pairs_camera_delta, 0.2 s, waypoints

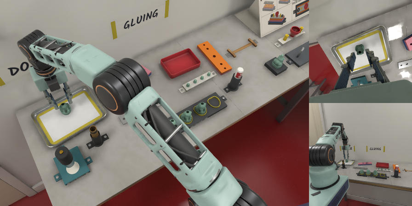R -338 -7 981, -2 54 84, 87 -40 28, 40. Base. Camera 906, 1 -54 -84

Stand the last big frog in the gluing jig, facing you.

position x=-1 y=+6 z=+12 rotation rx=+0.0 ry=-0.2 rz=-0.3
